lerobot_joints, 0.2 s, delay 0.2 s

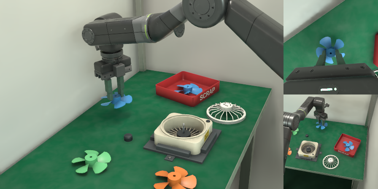R joints 5 69 31 0 80 20, 786 -124 81, 0 0 -100, -41 -91 0, 31. Torso joints 438. Camera 189 752 584, 45 -78 -43, -88 -47 -5
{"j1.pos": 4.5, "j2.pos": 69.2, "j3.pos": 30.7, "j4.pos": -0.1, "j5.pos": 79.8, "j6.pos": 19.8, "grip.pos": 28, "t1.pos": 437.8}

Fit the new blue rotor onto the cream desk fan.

{"j1.pos": 3.8, "j2.pos": 55.2, "j3.pos": 55.3, "j4.pos": -0.1, "j5.pos": 69.2, "j6.pos": 19.7, "grip.pos": 19, "t1.pos": 437.7}
